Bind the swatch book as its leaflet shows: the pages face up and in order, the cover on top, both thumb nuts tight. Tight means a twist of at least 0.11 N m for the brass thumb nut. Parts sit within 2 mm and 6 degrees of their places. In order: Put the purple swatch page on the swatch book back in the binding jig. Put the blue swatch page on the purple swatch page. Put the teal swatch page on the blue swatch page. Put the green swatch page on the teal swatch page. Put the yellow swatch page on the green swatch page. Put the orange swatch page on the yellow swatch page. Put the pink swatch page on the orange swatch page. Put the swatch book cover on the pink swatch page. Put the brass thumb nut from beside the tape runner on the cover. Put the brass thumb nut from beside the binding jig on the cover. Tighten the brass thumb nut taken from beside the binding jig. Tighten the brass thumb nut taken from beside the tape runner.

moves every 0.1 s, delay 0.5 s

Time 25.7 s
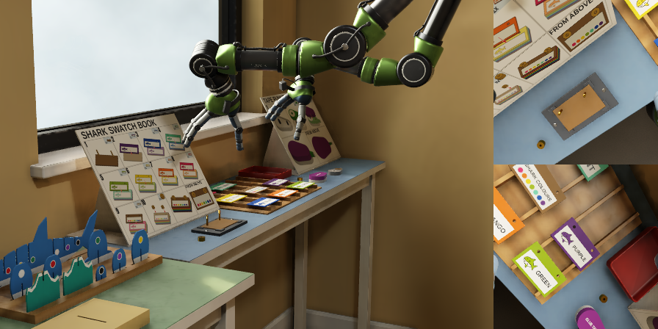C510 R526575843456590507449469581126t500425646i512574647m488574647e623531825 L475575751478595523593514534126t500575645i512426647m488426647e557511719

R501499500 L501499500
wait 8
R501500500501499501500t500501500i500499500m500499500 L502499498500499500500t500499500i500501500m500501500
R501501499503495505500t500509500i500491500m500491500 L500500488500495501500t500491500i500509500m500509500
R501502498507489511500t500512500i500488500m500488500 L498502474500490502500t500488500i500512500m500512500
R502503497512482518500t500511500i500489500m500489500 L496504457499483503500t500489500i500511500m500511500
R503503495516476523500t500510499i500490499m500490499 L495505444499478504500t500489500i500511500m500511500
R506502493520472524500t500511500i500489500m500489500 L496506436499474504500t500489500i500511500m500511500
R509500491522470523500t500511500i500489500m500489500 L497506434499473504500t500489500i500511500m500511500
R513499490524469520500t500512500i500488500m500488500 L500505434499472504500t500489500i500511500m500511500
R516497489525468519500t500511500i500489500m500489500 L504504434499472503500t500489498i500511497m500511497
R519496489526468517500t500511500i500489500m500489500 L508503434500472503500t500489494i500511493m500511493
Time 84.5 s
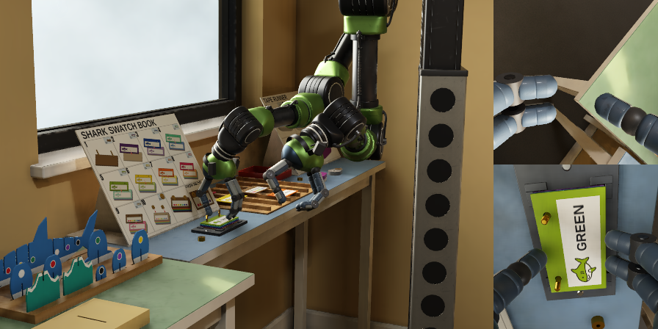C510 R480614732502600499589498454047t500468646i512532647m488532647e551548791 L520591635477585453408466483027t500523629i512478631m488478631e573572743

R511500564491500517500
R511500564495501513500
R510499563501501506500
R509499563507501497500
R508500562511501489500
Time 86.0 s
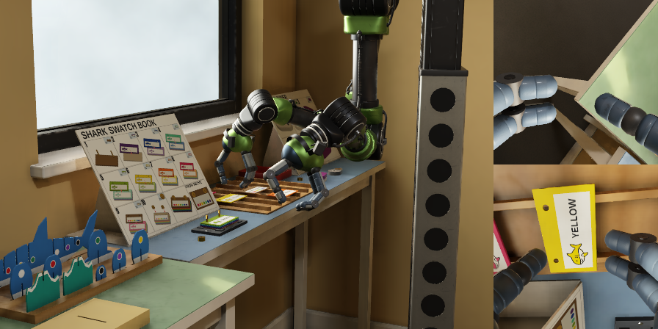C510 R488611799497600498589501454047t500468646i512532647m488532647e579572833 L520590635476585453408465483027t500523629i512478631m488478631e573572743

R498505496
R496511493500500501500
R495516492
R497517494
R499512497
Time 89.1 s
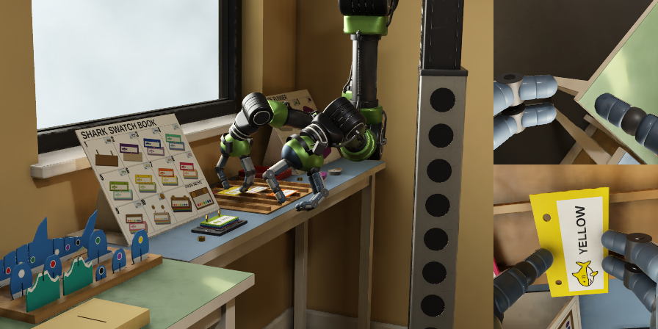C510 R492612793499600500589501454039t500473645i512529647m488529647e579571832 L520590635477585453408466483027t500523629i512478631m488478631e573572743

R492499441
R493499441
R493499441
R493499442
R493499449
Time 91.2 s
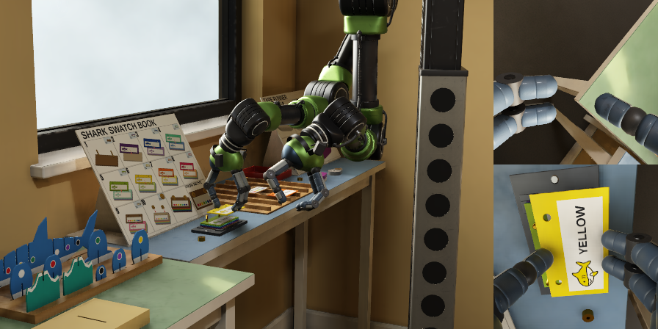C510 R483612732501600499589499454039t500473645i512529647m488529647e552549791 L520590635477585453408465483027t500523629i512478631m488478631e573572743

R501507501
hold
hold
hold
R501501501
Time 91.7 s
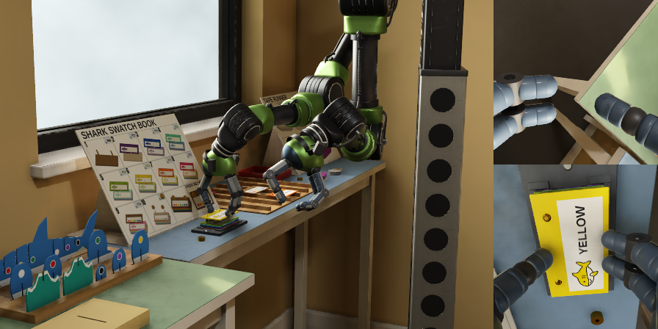C510 R480615731502600500589498454039t500473645i512529647m488529647e549546790 L520590635476585453408465483027t500523629i512478631m488478631e573572743

R501503501
R501503501
hold
R501500500
hold
hold
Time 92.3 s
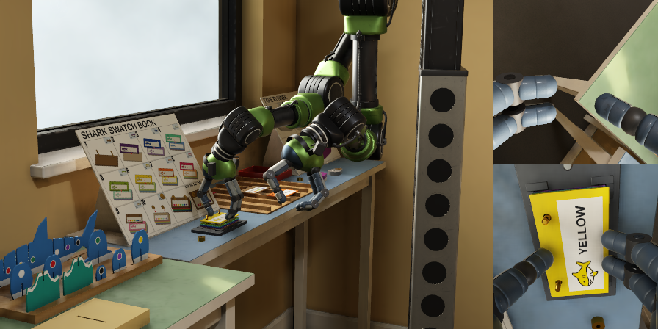C510 R480617732502600500589498454039t500473645i512529647m488529647e549546789 L520590635477585453408466483027t500523629i512478631m488478631e573572743

hold
Rt500508498i500493498m500493498
R501499501t500500499i500498499m500498499
Rt500495500i500502499m500502499
Rt500495501i500503500m500503500
Rt500494501
R501499501i500502500
Rt500497500
R501496501t500499500
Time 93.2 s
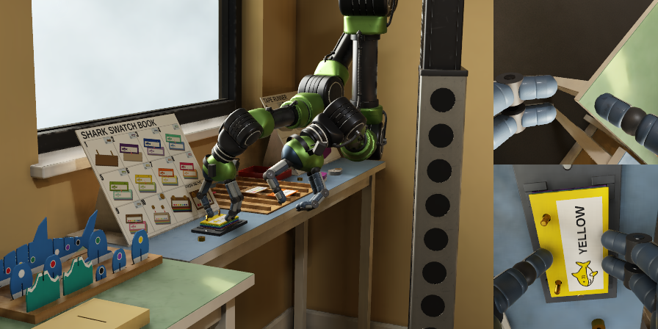C510 R480618732502600500589498454040t500472645i512528647m488528646e549546789 L520591635477585453408466483027t500523629i512478631m488478631e573572743

R501487501t500501500
R502478503
R508477513496500504500
R515481526492500508500
R522488539489500512500
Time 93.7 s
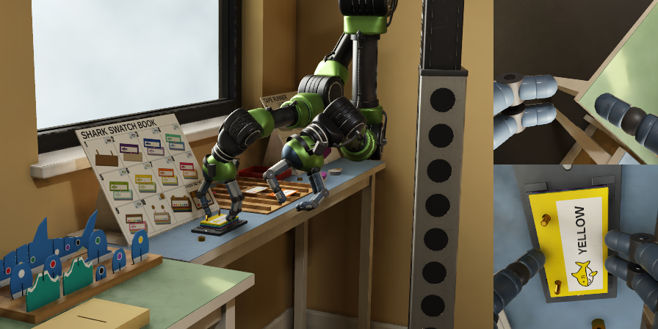C510 R480617732502600500589498454049t500466646i512531647m488531647e549546789 L520590635477585453408466483027t500523629i512478631m488478631e573572743

R528494549488500514500
R532500556488500516500
R533502558487501517500
R533503559487501518500
R533503559488501518500
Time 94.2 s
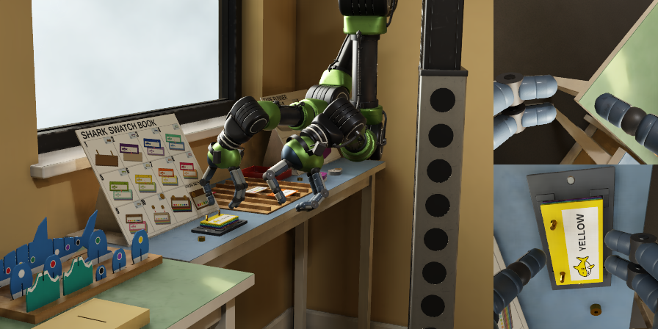C510 R483609738494599492589502454048t500467646i512532646m488531647e559558801 L520591634477585453408466483027t500523629i512478631m488478631e573572743

R533504559491500516500
R533503558496500511500
R532503557502501504500
R531502557508501495500
R530502556512501489500
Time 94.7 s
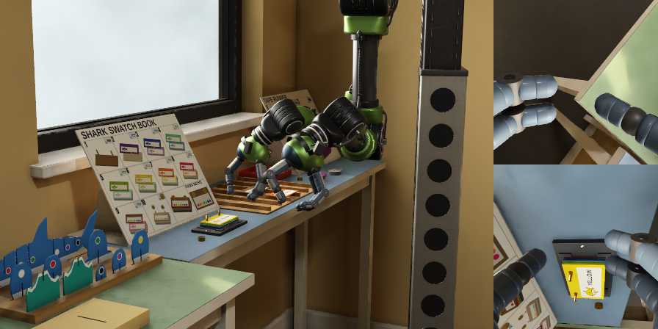C510 R497610763468591473586516452048t500467646i512532646m488531647e586572834 L520590635476585453408465483027t500523629i512478631m488478631e573572743

R529502555514501485500
R529503555514501484500
R528502554513500483500
R526502551512500482500
R522502543511500481500
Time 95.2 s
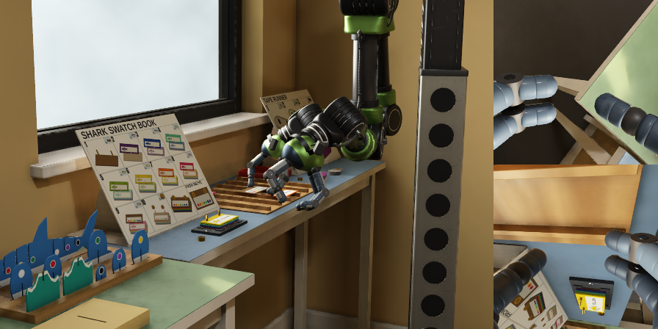C510 R511611789466591477585520452048t500467646i512532646m488531647e605570854 L520590635476585453408465483027t500523629i512478631m488478631e573572743

R517501532509500484500
R511501521505500490500
R507500513
R504500507
R502500503
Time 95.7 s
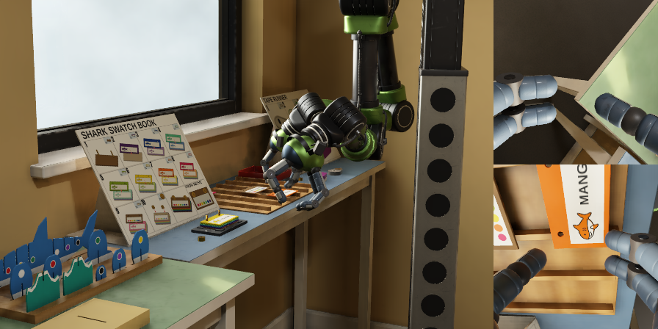C510 R523612812491599495589506454048t500467646i512532646m488531647e614568856 L520590635476585453408465483027t500523629i512478631m488478631e573572743

hold
hold
hold
hold
R498506496
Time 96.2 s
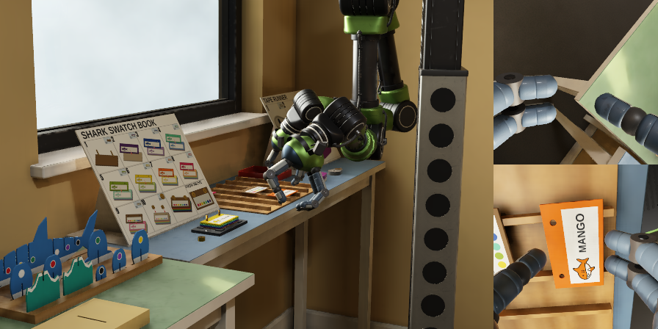C510 R526612818500600500589500454048t500467646i512532646m488531647e616568854 L520590635476585453408465483027t500523629i512478631m488478631e573572743

R497512493
R496517492500500499500
R497517493
R498512496
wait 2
R501501500
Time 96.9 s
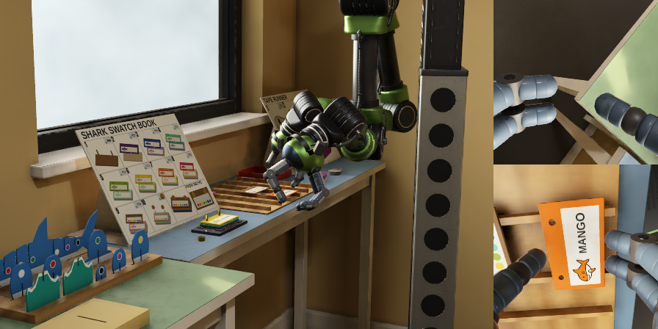C510 R526615817500600500589500454048t500467646i512532646m488531647e614569854 L520590635476585453408465483027t500523629i512478631m488478631e573572743

hold
Rt500505500i500496500m500496500
Rt500513500i500488500m500488500
Rm500488500
Rt500509499i500492500m500491499
Rt500504498i500497498m500496498
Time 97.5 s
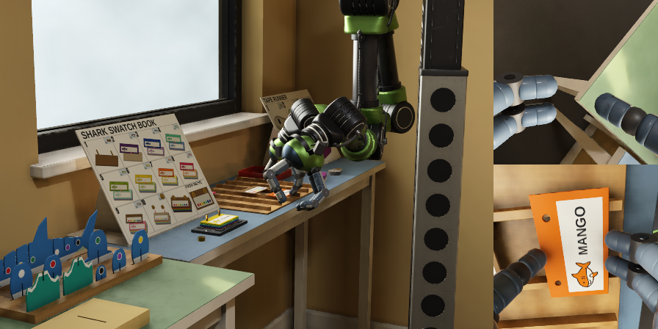C510 R525619815501600500589499454048t500467646i512532646m488531647e613569854 L520590635476585453408465483027t500523629i512478631m488478631e573572743

Rt500509496i500494497m500493497
R500503501t500512496i500491497m500491497
Ri500491498
hold
hold
hold
